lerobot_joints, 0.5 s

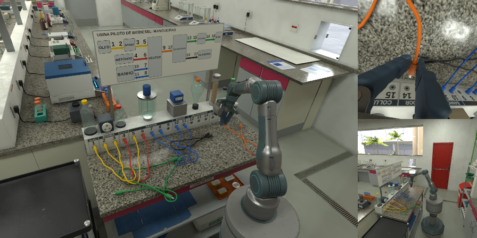R joints 12 26 95 12 60 -25, 585 -77 120, 4 17 -98, -12 98 16, 16. Torso joints 97. Base. Camera -477 641 962, 78 -30 -55, -34 -94 4
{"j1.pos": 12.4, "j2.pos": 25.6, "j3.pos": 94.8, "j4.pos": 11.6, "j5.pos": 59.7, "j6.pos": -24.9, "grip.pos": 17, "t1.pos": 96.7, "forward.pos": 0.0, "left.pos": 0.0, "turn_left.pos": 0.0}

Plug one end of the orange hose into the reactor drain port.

{"j1.pos": -2.9, "j2.pos": 18.0, "j3.pos": 104.0, "j4.pos": 10.2, "j5.pos": 55.5, "j6.pos": -10.0, "grip.pos": 0, "t1.pos": 96.7, "forward.pos": 0.0, "left.pos": 0.0, "turn_left.pos": 0.0}
